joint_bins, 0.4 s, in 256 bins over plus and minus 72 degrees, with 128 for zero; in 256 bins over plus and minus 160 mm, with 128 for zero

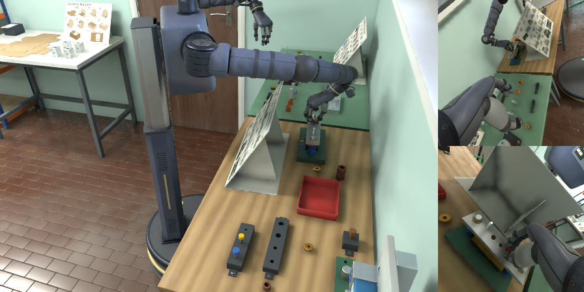R joints 84 12 -112 49 127 -97 -141, 528 -119 912, -3 2 -100, -99 12 3, 5, tips 16 37 124, 24 58 125, 6 57 125, -10 43 56, -22 42 51. L joints 103 90 -98 103 123 -75 -60, 417 400 1093, 0 0 -100, -33 94 0, 57, tips 15 -11 124, 24 -82 125, 6 -83 126, -10 -40 66, -21 -40 59. Torso joints 759. Base. Camera -10 -1329 1672, 9 82 -56, 99 -14 -4

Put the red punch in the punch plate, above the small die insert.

123 123 131 110 132 116 116 0 128 128 128 128 128 128 128 128 128 128 128 128 128 128 128 128 128 128 128 128 128 128 150 128 128 128 128 128 128 128 128 128 128 128 128 128 128 128 128 128 128 128
